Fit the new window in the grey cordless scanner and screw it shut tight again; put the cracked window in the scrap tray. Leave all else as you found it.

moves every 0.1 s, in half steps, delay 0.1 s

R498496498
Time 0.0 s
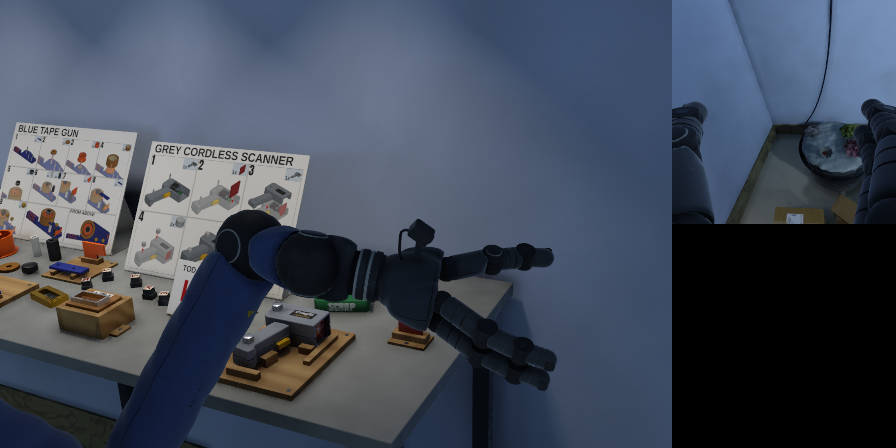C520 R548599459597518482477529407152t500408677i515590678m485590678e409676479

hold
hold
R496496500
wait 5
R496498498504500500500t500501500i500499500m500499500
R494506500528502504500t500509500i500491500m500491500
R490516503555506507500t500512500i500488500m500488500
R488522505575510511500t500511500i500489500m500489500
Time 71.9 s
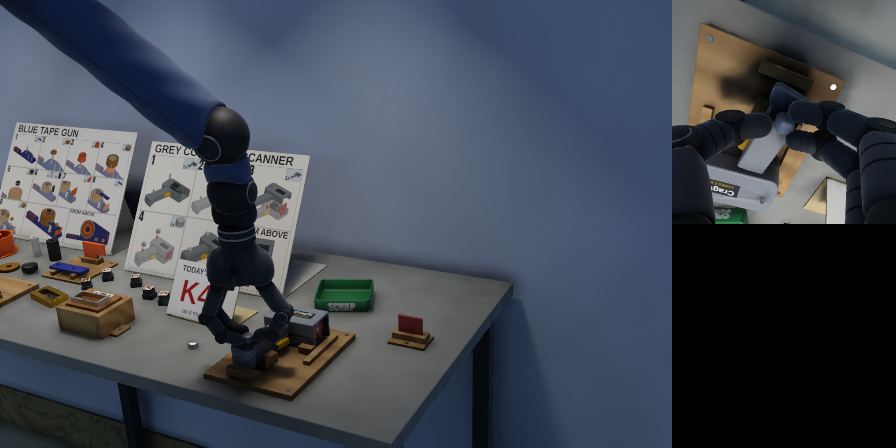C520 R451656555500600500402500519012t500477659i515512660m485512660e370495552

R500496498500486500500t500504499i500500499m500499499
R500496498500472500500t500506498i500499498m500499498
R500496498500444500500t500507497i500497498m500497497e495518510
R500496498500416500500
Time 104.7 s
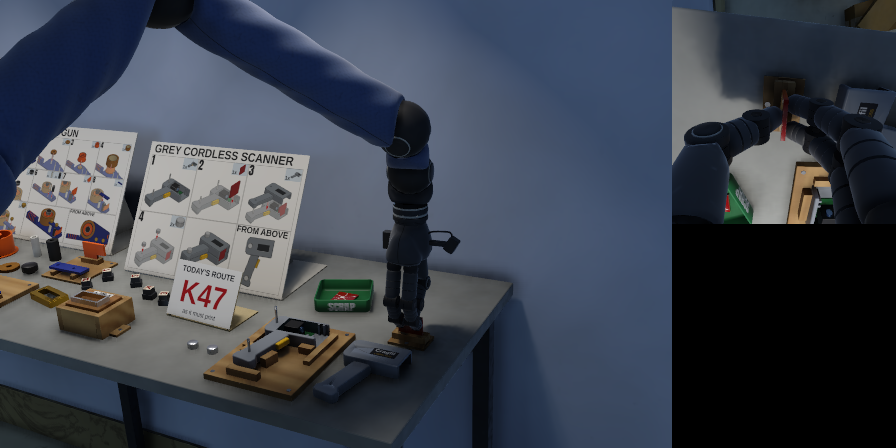C520 R522657574498600495456495411000t500488676i515511678m485511678e431510548

R494450496500496500500
R478446495500478500500
R458450497502458500500t500510496
R442468498502442500500
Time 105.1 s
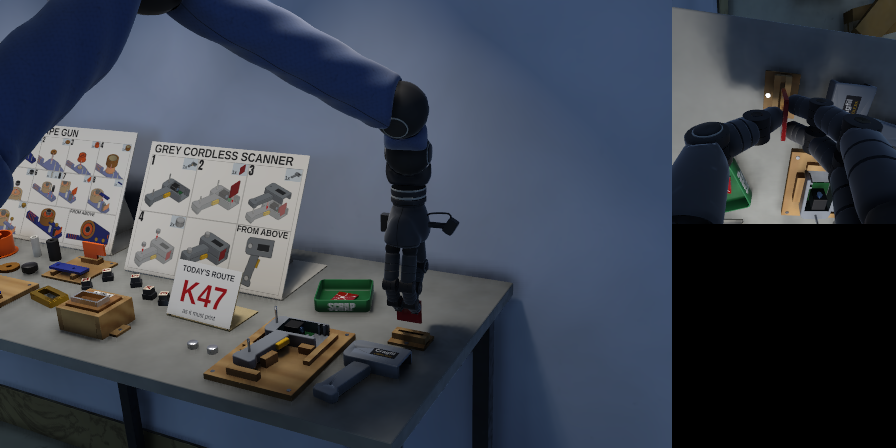C520 R520648573498600495461495408000t500488676i515511678m485511678e427504547

R435486494500434500500e434516532
R433496494498428500500e430524535
R433496494498428500500
R433496494498428500500
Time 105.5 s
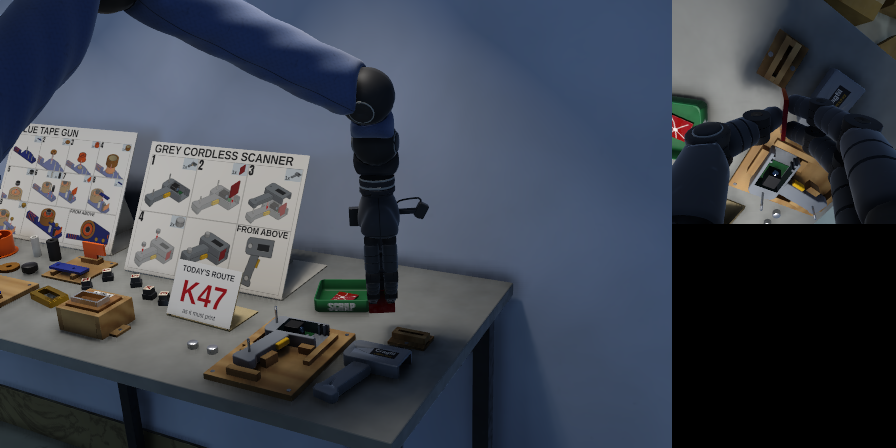C520 R507644573501600496507496400000t500488676i515511678m485511678e410505553

R432496494498430500500
R432496494498430500500
R432498494498430500500e431530520
R433498494496430500500e435528516
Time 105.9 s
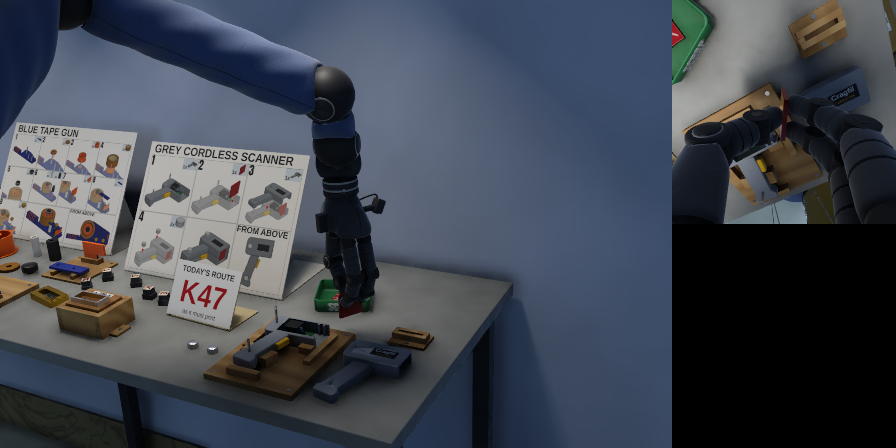C520 R493644572504600496556494418000t500488676i515511678m485511678e390511559

R437500494496432500500
R450512495496448502500
R468524496498468502500
R488518497500484500500
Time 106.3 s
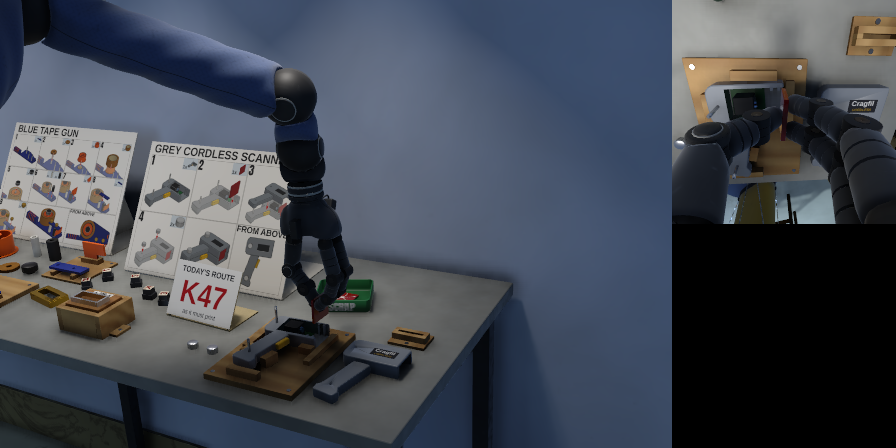C520 R481646571506600495587493452000t500488676i515511678m485511678e375516562

R496506496500496500500
hold
hold
hold
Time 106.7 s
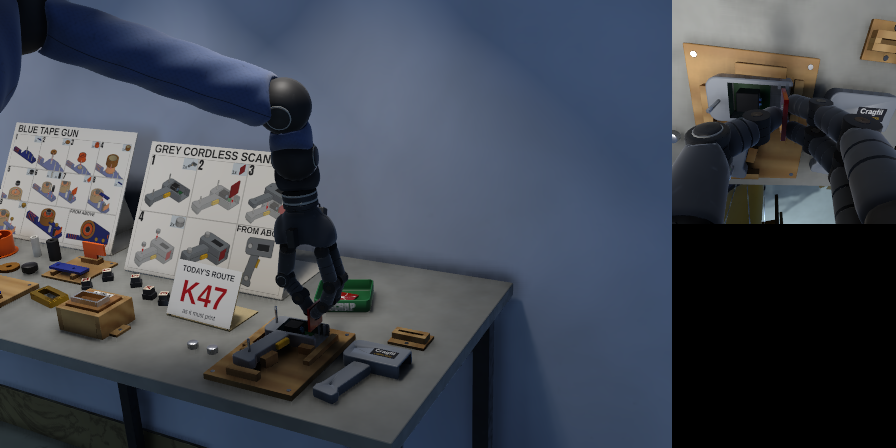C520 R479648571506600495590493458000t500488676i515511678m485511678e373518563

hold
R500500498
R500504498
R500504498
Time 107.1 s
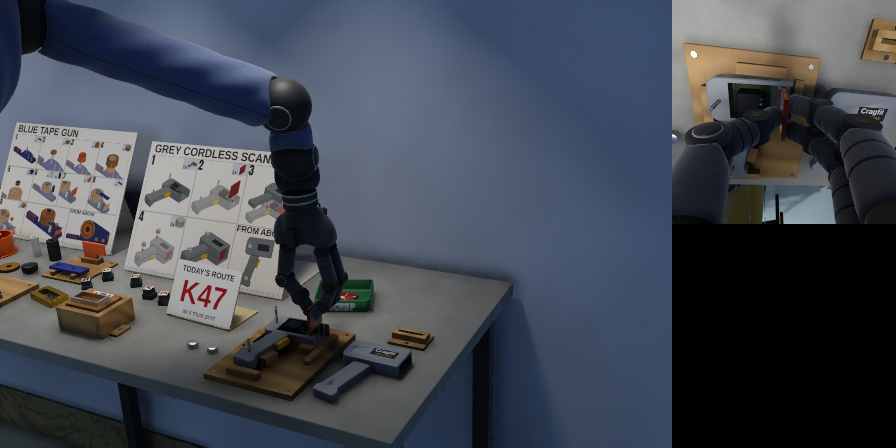C520 R479649571506600495590493457000t500488676i515511678m485511678e373519563

R500502498
R498502498
R498504498
hold
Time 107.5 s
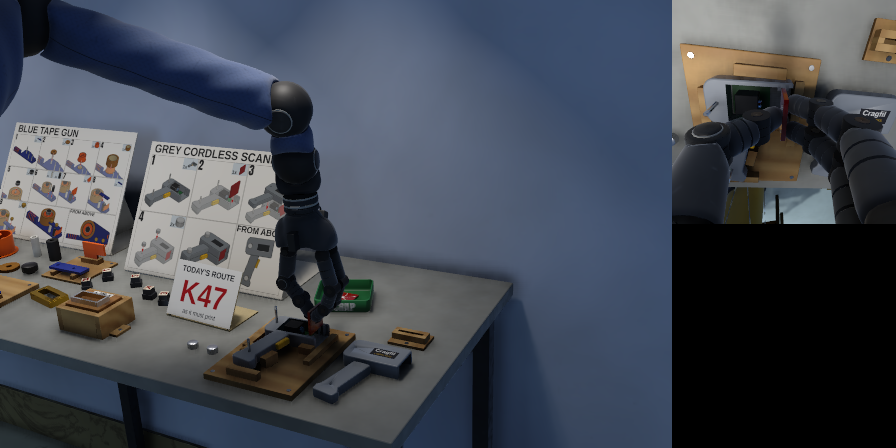C520 R479650572506600495590493457000t500488676i515511678m485511678e374520564

hold
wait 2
R498504496
R498512498
R498514498
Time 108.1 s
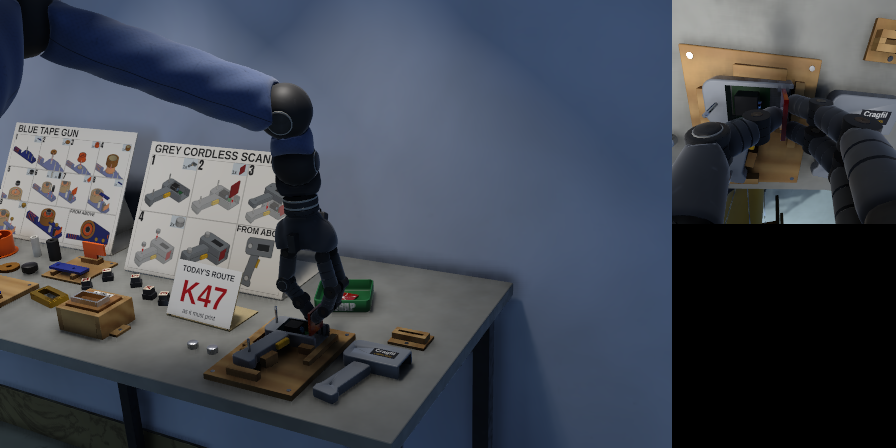C520 R479651571506600495590493457000t500488676i515511678m485511678e374520564

R500514498500498500500
R500512496
R498508496500500500500
R498502498
